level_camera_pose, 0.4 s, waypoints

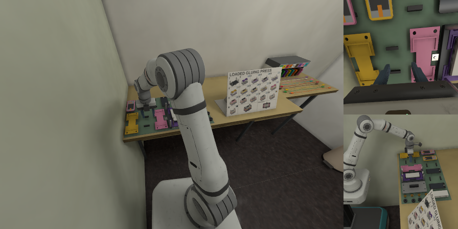R -153 545 525, 0 100 0, 98 0 20, 55. Camera 1456, 0 72 70, 100 0 0
R462636381500600500598500520055

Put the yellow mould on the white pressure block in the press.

R436638376499600500598501519055
